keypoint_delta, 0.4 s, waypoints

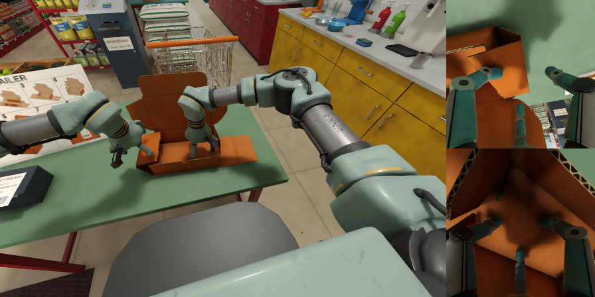R -91 530 428, -1 100 0, -98 -1 -22, 75, tips 0 -46 147, 39 22 147, -40 22 147. L -297 446 384, -9 91 39, -89 11 -45, 85, tips 0 54 146, 39 -19 144, -47 -28 146. Base. Camera 548, 0 77 64, 100 0 0

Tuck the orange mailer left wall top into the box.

R500511500499498500507501501t500502499i499500502m500503500 L500493501479501489518498511i524474500m500500500 B500500500
